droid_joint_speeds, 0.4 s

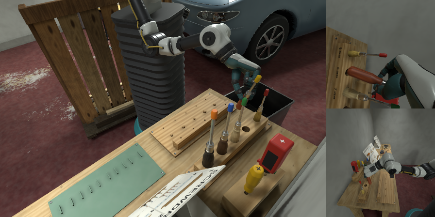R joints 26 13 87 0 -60 -42, 610 -387 181, 30 -59 -74, 89 46 0, 5, tips 16 33 124, 15 60 125, 6 45 62, -10 43 56, -22 42 51. Torso joints 432. Base. Camera 654 -923 598, -43 60 -68, 85 51 -9

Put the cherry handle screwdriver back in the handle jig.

[-0.16, 0.10, 0.01, 0.34, 0.43, -0.60, 1.00, 0.000, 0.000, 0.000, 0.000, 0.000, 0.000, 0.000, 0.000, 0.000, 0.000, 0.000, 0.000, 0.000, 0.000, 0.000, 0.000, 0.000, 0.000, 0.000]
